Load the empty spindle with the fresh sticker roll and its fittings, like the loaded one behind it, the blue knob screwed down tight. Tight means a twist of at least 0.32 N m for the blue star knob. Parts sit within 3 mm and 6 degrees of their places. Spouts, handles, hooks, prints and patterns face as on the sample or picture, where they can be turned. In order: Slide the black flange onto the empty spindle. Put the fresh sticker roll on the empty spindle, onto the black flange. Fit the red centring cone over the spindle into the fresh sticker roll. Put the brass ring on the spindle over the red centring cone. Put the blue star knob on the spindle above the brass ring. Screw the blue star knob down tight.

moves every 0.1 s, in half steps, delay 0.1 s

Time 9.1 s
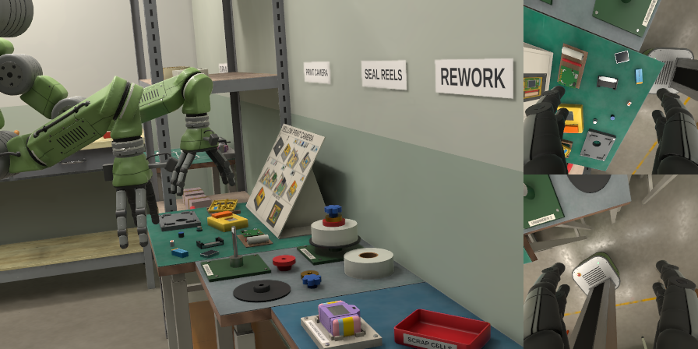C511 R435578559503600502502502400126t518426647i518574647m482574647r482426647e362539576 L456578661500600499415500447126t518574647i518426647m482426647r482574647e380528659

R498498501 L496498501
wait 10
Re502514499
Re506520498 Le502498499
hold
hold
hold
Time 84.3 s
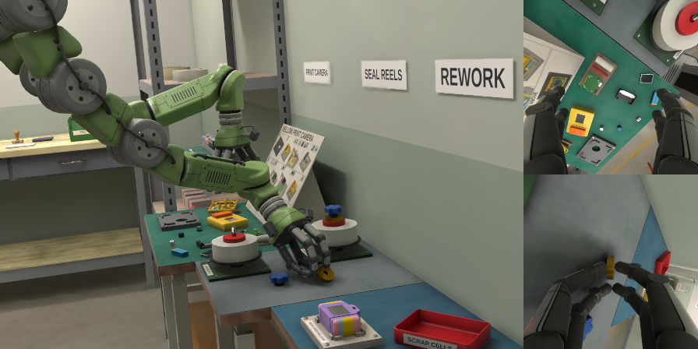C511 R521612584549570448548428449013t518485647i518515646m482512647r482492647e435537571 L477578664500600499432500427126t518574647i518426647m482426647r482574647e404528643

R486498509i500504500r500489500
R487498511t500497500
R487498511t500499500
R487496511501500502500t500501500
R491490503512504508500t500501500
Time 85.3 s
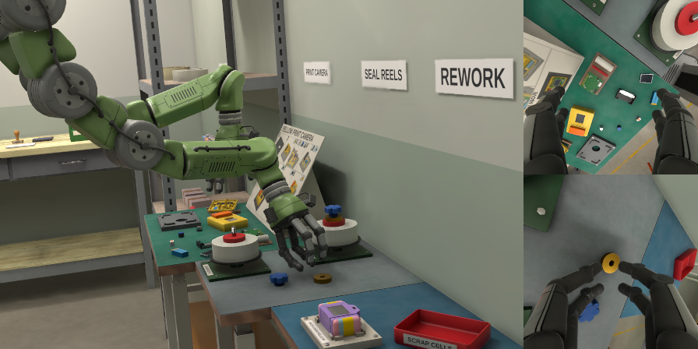C511 R519608586535586463554449433022t518481647i518519646m482519647r482481647e434537567 L477578664500600499432500427126t518574647i518426647m482426647r482574647e404528643

R520494490530510523500
R520498490530510523500
R519502489530510523500
R515508488530510523500
R512512491528510524500
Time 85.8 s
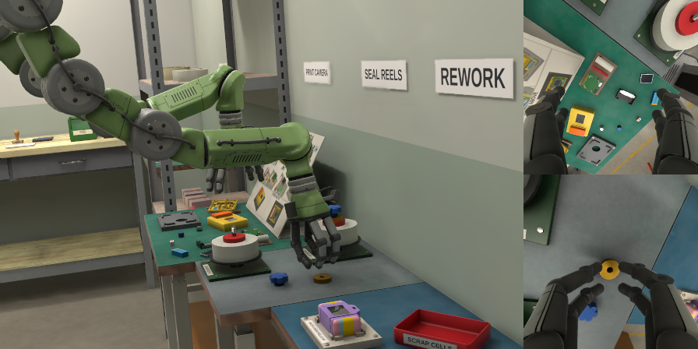C511 R524608584513598486555481419022t518481647i518519646m482519647r482481647e444532563 L477578664500600499432500427126t518574647i518426647m482426647r482574647e404528643

R506514493525508523500
R503506497516506515500
hold
R496496501502500499500
hold
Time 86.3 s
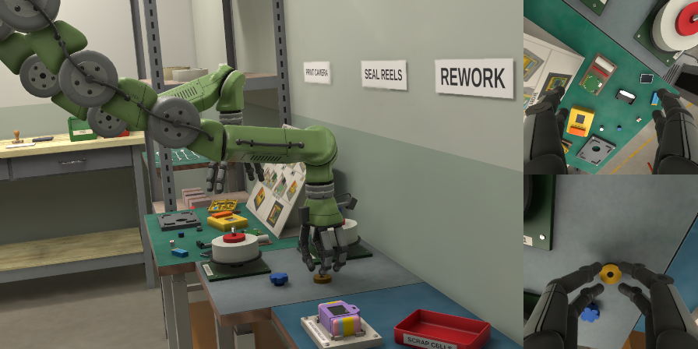C511 R525611584499600500552500415022t518481647i518519646m482519647r482481647e454526560 L477578664500600499432500427126t518574647i518426647m482426647r482574647e404528643

hold
hold
R496508495t500497500i500503500m500503500r500497500
R493516494t500495500i500506500m500506500r500494500
R493522494m500505500
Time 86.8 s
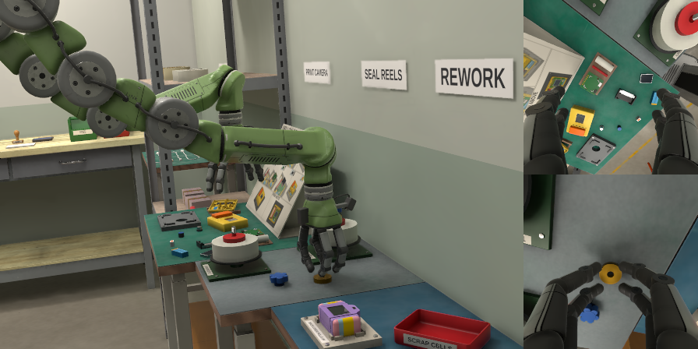C511 R525613583500600500552500415027t518478647i518521646m482521647r482479647e454527560 L477578664500600499432500427126t518574647i518426647m482426647r482574647e404528643

R495520498
R496512500t500499500
hold
hold
hold
hold
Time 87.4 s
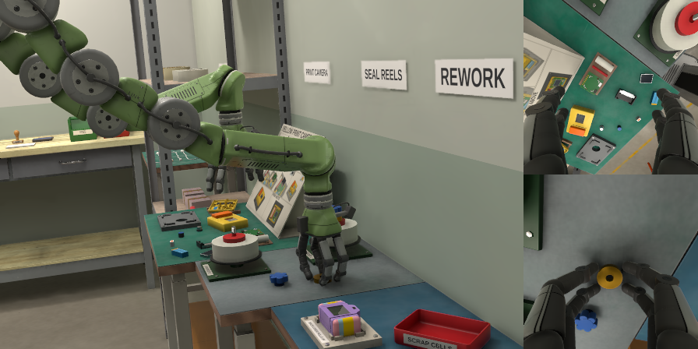C511 R524616583500600500552500415033t518476647i518525646m482524647r482476647e454527560 L477578664500600499432500427126t518574647i518426647m482426647r482574647e404528642

Rt500503500i500498500m500497500r500503500
Rt500505500i500496500m500495500r500505500
Rt500505500i500496500r500505500
Rt500505500i500496500m500495500r500505500
Rt500505500i500496500m500495500r500505500
Rt500505500i500496500m500495500r500505500
Rt500499500i500496500m500499500r500505500
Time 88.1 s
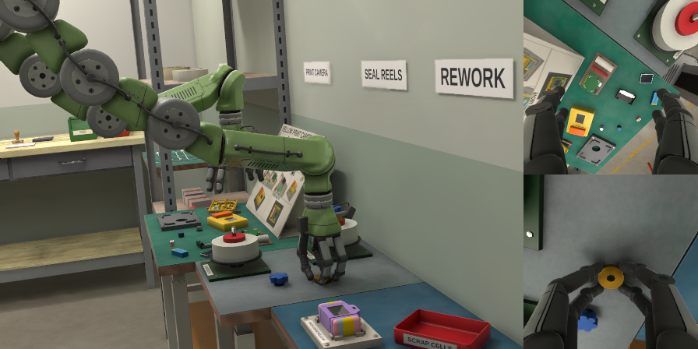C511 R524616583500600500552500415020t518483647i518519646m482519647r482482647e454527560 L477578664500600499432500427126t518574647i518426647m482426647r482574647e404528643

Rt500502499i500499500m500497499r500502499
Rt500506498i500494498m500492497r500507497
Rt500510496i500490496m500487495r500512495
Rt500510496i500487495m500485494r500514494
Rm500486495r500513495
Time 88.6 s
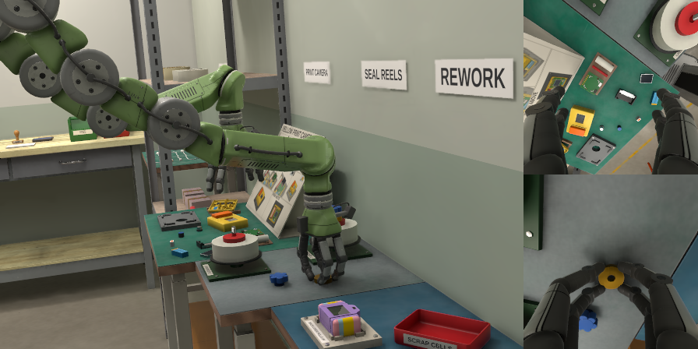C511 R524616583500600500552500415015t519485646i518517646m482517646r482485646e454527560 L477578664500600499432500427126t518574647i518426647m482426647r482574647e404528643

hold
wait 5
R489478506
R475458514
R451442529500498500500
R428438542e437532504
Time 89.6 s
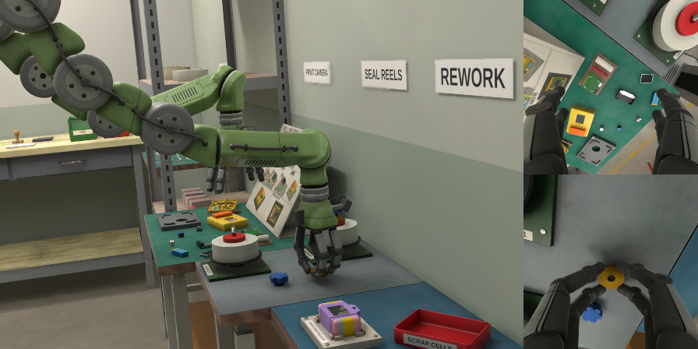C511 R520609586500600500553500415015t519485646i518517646m482517646r482485646e448531559 L478578664500600499432500427126t518574647i518426647m482426647r482574647e404528643

R417438552e436530507
R412444556
R410446557499498503500
R410448555
R412448556
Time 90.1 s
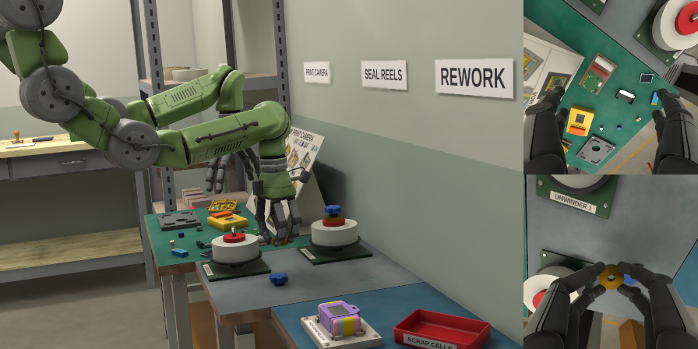C511 R500596598501600500554500416015t519485646i518517646m482517646r482485646e434536560 L477578664500600499432500427126t518574647i518426647m482426647r482574647e404528643

R410450557501498502500
R411456554
R418468550
R443494536
R467514521
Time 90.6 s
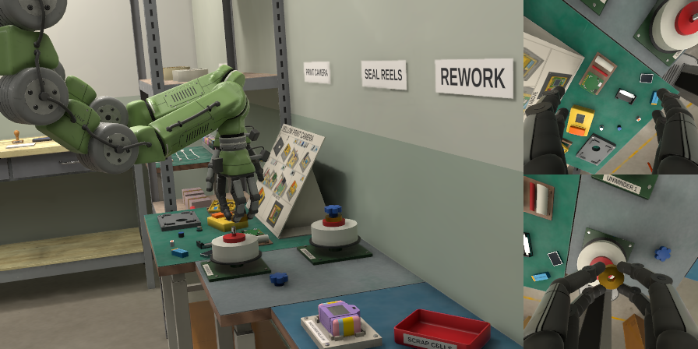C511 R479586612501600500554500416015t519485646i518517646m482517646r482485646e422537561 L477578664500600499432500427126t518574647i518426647m482426647r482574647e404528643

R488516507
R496506501
hold
hold
hold
hold
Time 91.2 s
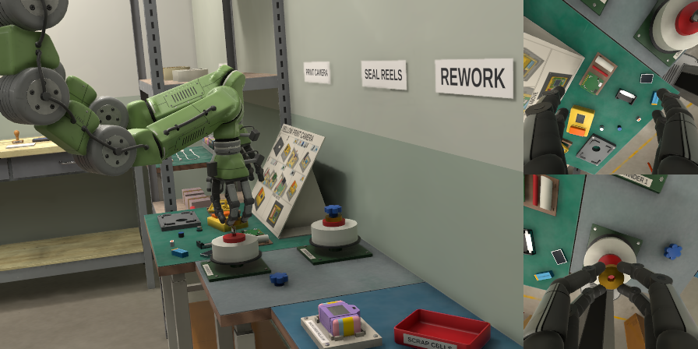C511 R477589613500600500554501416015t519485646i518517646m482517646r482485646e421538561 L477578664500600499432500427126t518574647i518426647m482426647r482574647e404528643

hold
hold
R499500498
hold
hold
hold
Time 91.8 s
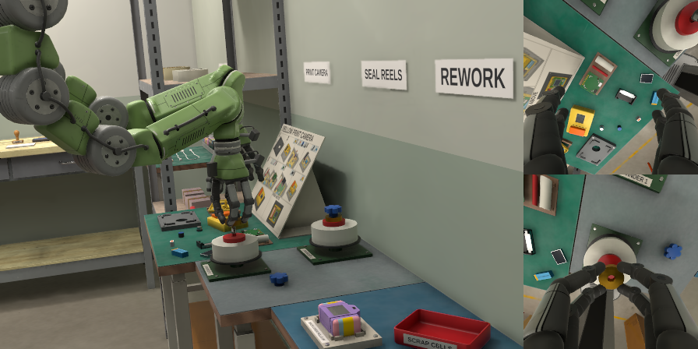C511 R477589613500600500554501416015t519485646i518517646m482517646r482485646e421538561 L477578664500600499432500427126t518574647i518426647m482426647r482574647e404528643

R496500501
R494502502i501488495m501487495r501512496
R494506502
R496508501
R496508501
R497508499
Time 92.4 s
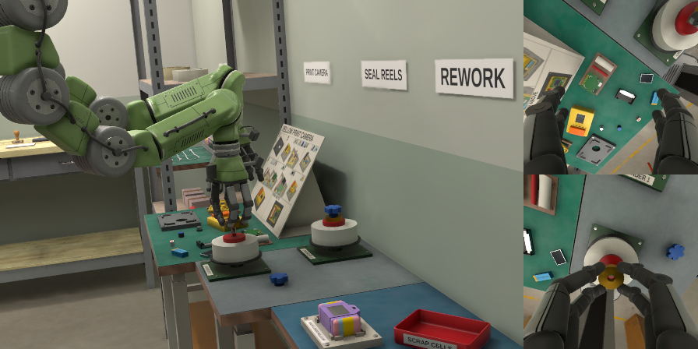C511 R477590614500600500554500416015t519485646i518516645m482517646r482484646e420538561 L477578664500600499432500427126t518574647i518426647m482426647r482574647e404528643

R497508499
R497510499
R497510499
R497510499
R497508499
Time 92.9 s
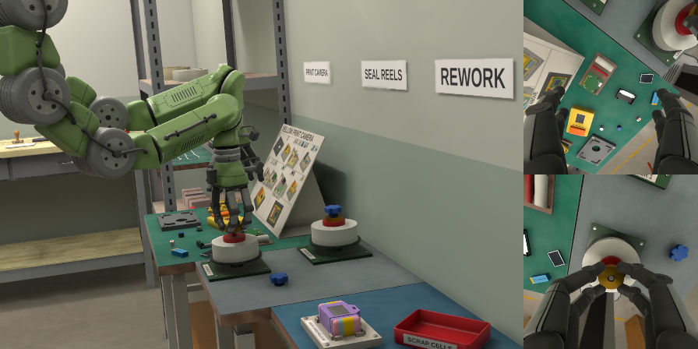C511 R477593614500600500554500416015t519485646i518517645m482517646r482484646e420539561 L477578664500600499432500427126t518574647i518426647m482426647r482574647e404528643

R497508499
R497508499
R497510499
R497508499
hold
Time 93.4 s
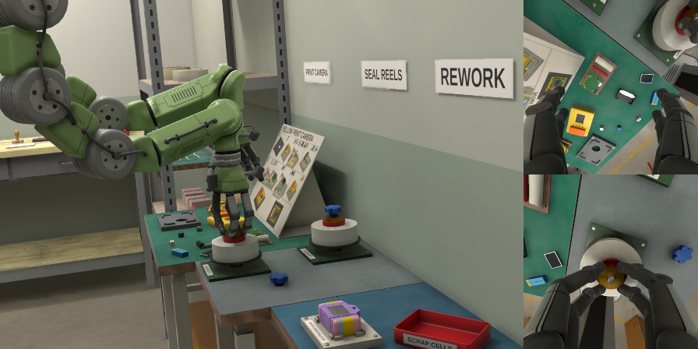C511 R477596614500600500554500416015t519485646i518517645m482517646r482484646e420540561 L477578664500600499432500427126t518574647i518426647m482426647r482574647e404528643

hold
Rt499506498i501491497m501490497r501509497
Rt500502499i500497499m500497499r500503499
Rt500499500i500501500m500501500r500499500
Rt500499500i500501500m500501500r500499500
Rt500498500i500501500m500501500r500498500
Rt500498500i500502500m500502500r500498500
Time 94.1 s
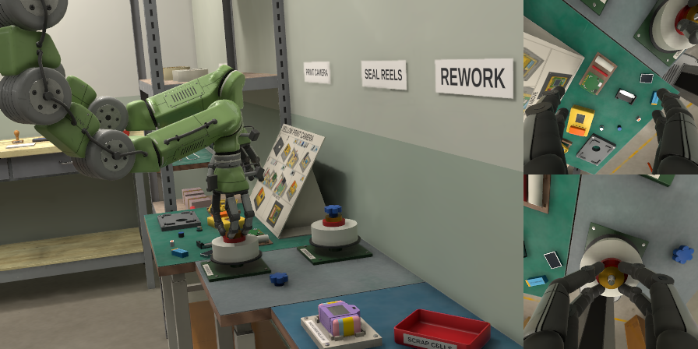C511 R477596614500600500554501416019t519484646i518519646m482519646r482483646e420540561 L477578664500600499432500427126t518574647i518426647m482426647r482574647e404528643

Rt500493500i500506500m500506500r500493500
Rt500490500i500511500m500510500r500489500
Rm500511500r500489500
Rt500496500i500505500m500510500r500494500
Ri500500501m500501500r500499500
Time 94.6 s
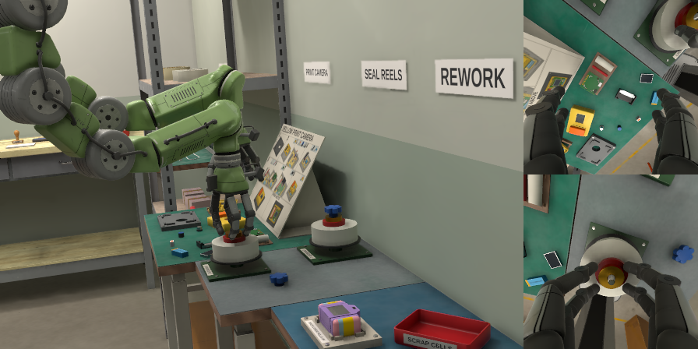C511 R477596614500600500554500416038t519474646i518528646m482527646r482473646e420540561 L477578664500600499432500427126t518574647i518426647m482426647r482574647e404528643

R498498501i500498500m500497500r500502500
Ri500498500
Ri500499500
hold
R497496499t500502500i500498500m500498500r500501500
R497480499t500503499i500496499m500496499r500504499
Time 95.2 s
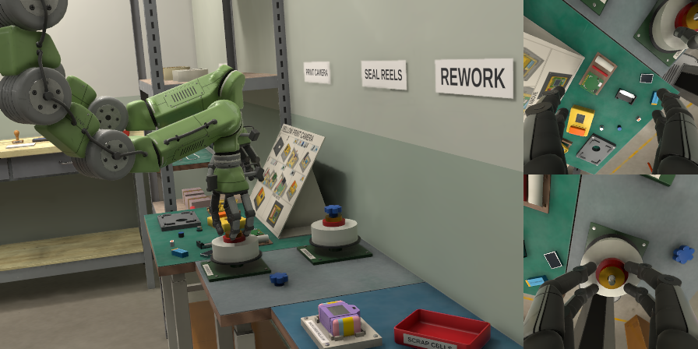C511 R477596614500600500554500416038t519473646i518527646m482527646r482473646e420540561 L477578664500600499432500427126t518574647i518426647m482426647r482574647e404528643

R499460498t500501500i500499500m500499500r500501500
R507448489t500502500i500497500m500497500r500503500
R515448477t500505499i500492498m500493498r500508498
R530470459t500499501i500501501m500501501r500499501
R541500444i500503501r500497501
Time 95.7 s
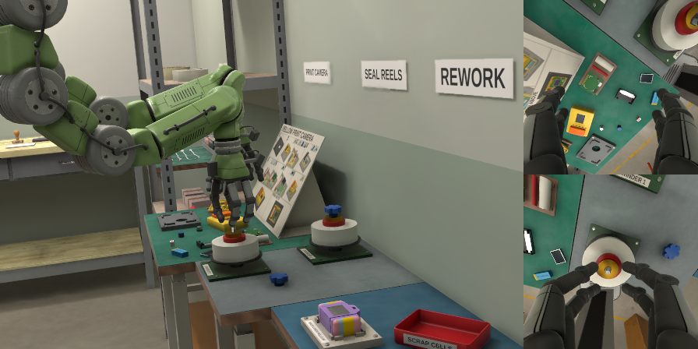C511 R479586611500600501554501416027t519478646i518521645m482521645r482479645e421537560 L477578664500600499432500427126t518574647i518426647m482426647r482574647e404528643

R547530431
R550546428
R553554429
R551556432
R548558433
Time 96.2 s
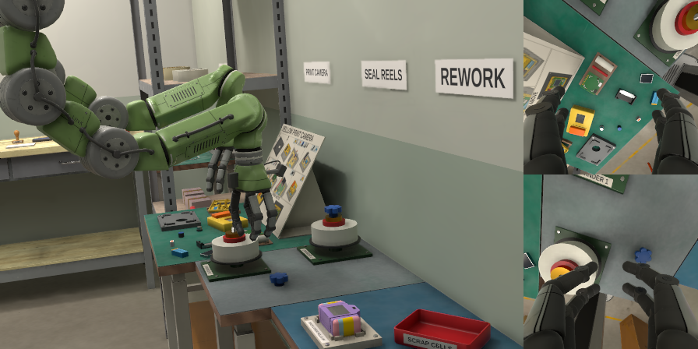C511 R491594595499600501554501416035t519474647i518525647m482525647r482475647e424539556 L477578664500600499432500427126t518574647i518426647m482426647r482574647e404528643

R543556439
R532548454
R517536472
R507520489
hold
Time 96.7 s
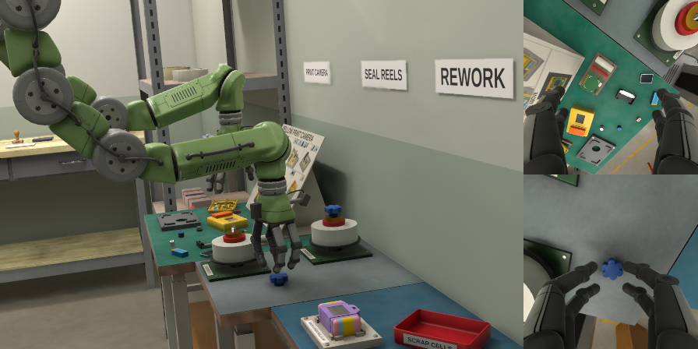C511 R501608582499600500554501416035t519474647i518525647m482526647r482475647e429540553 L477578664500600499432500427126t518574647i518426647m482426647r482574647e404528643

hold
hold
hold
R497508499
R497520499
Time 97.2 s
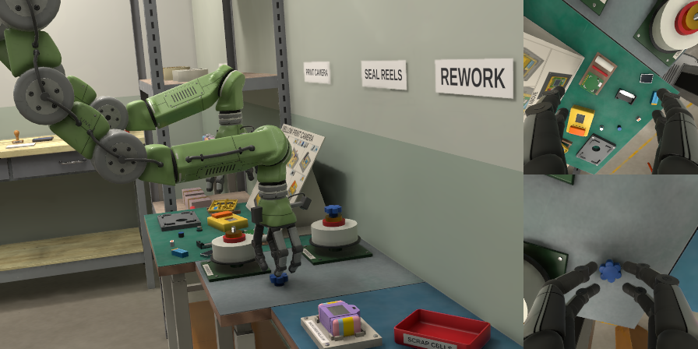C511 R501609582500600500554500416035t519474647i518525647m482526647r482475647e429540553 L477578664500600499432500427126t518574647i518426647m482426647r482574647e404528643

R497524499
R498522501
R498512501
hold
R498498501
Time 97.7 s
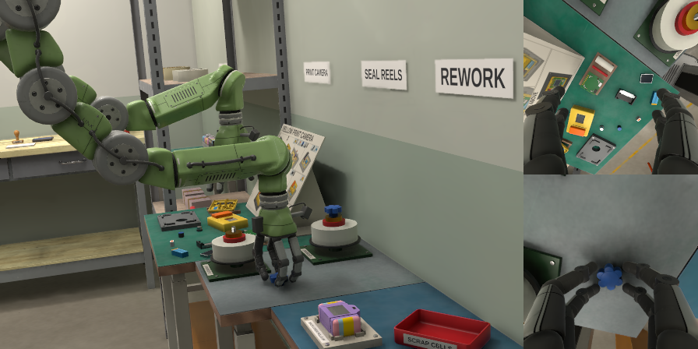C511 R501614582500600500554500416035t519474647i518525647m482526647r482475647e430541553 L477578664500600499432500427126t518574647i518426647m482426647r482574647e404528643

hold
Rt500504500i500497500m500497500r500503500
Rt500506500i500495500m500495500r500505500
Rt500506500i500495500m500495500r500505500
Rt500506500i500495500m500495500r500505500
Rt500506500i500495500m500495500r500505500
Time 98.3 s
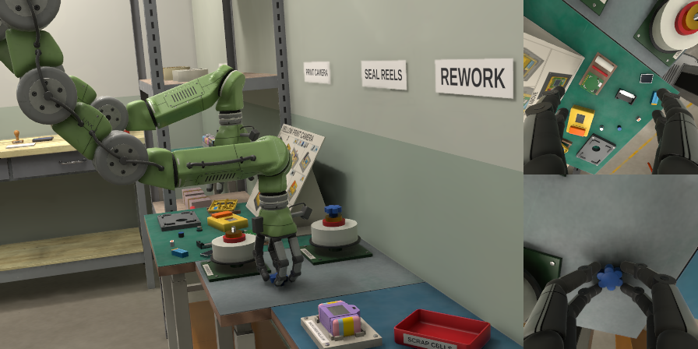C511 R501614582500600500554500416025t519480647i518521647m482522647r482479647e429541553 L477578664500600499432500427126t518574647i518426647m482426647r482574647e404528643

Rt500506500i500499500m500495500r500502500
Rt500506500m500494500r500499500
Rt500506500m500494500r500499500
Rt500505499m500494500
Rt499505498i500495499m500495498r500504499
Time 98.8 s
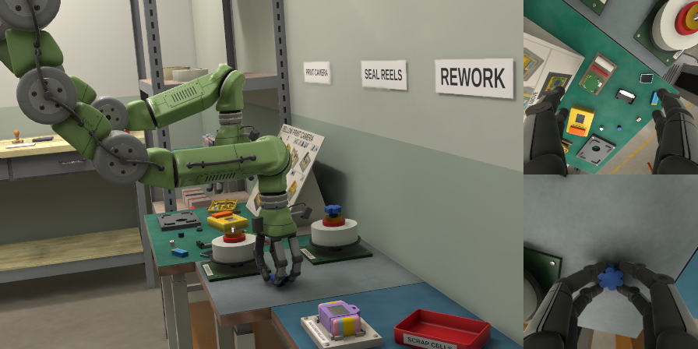C511 R501614582500600500554500416018t519487648i518521647m482516647r482480647e429541553 L477578664500600499432500427126t518574647i518426647m482426647r482574647e404528643

Rt499509496i500489496m500489495r500511496
Rt499512494i500484494m500484492r500516494
Rt500510496i500488496m500487495r500511497
Rr500510497
Ri500488496
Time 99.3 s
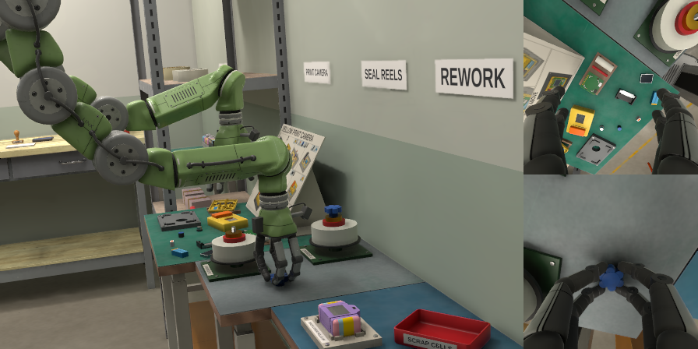C511 R501614582500600500554500416013t519489647i518518646m482513646r482484646e429541553 L477578664500600499432500427126t518574647i518426647m482426647r482574647e404528643

Rm500489496
hold
R497494499
R494476502500496500500
R491456510500490500500
R477436530499482498500
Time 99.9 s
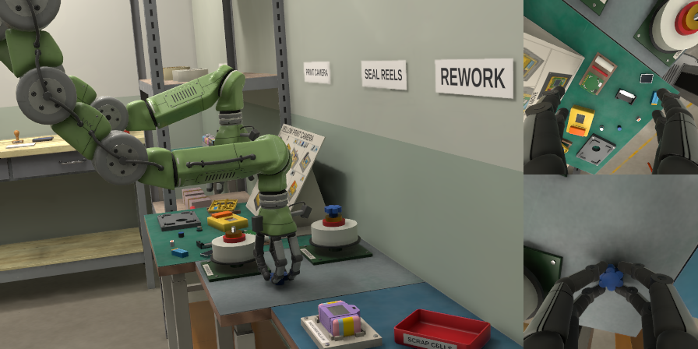C511 R501612582500600500555501417013t519489647i518518646m482513646r482484646e429541553 L477578664500600499432500427126t518574647i518426647m482426647r482574647e404528643

R461426549500478500500t499511495i500486495m500487494r500512495
R447426565500476500500t499512495i500484494m500485494r500514495
R442432573500474500500i500483494
R440436578498474501500m500485494
R440440578499474503500r500513495
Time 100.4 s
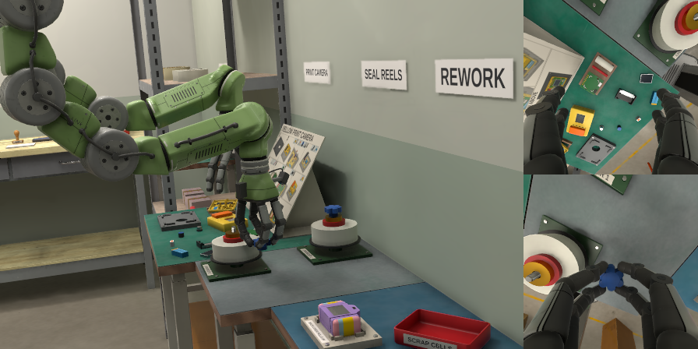C511 R490594596501600500572499430012t519490647i518517646m482512646r482485646e423538557 L477578664500600499432500427126t518574647i518426647m482426647r482574647e404528643

R441450576501476502500
R445464570501478502500
R461488549501484502500
R477510525501488502500
R490514508
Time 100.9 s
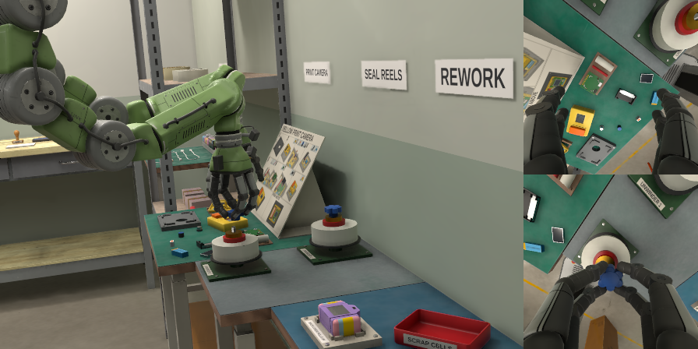C511 R478585612500600500583500444011t520490647i518517646m482511646r482486645e421536561 L477578664500600499432500427126t518574647i518426647m482426647r482574647e404528643

hold
hold
R497500499
hold
hold
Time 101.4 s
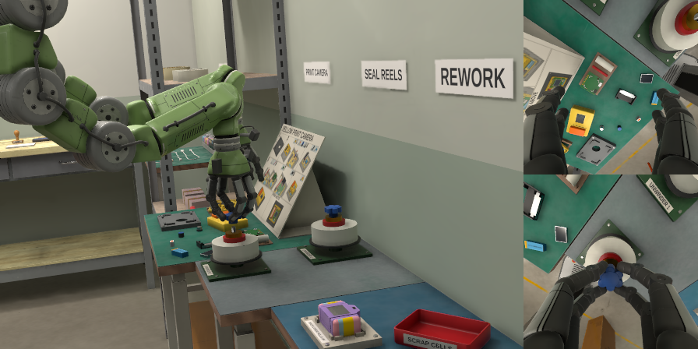C511 R477587613500600500584500446011t520489647i518517646m482511646r482486645e421536561 L477578664500600499432500427126t518574647i518426647m482426647r482574647e404528643

hold
R497502499
R497506499
R497508499
R497508499i501484494m501487495r501510496
R497508499
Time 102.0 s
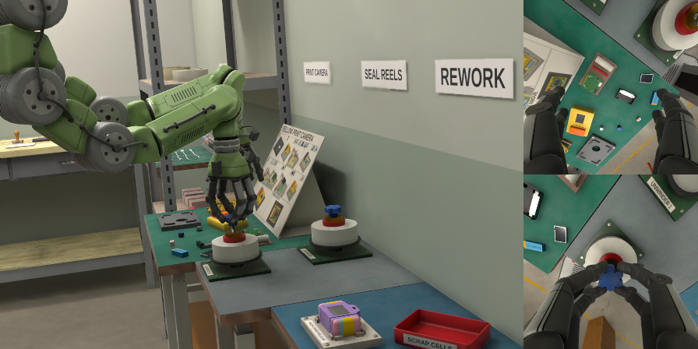C511 R477588613500600500584500446011t520489647i518517646m482511646r482486645e420537561 L477578664500600499432500427126t518574647i518426647m482426647r482574647e404528643

R497508499
R497508499
R497510499
R497510499
R497508499
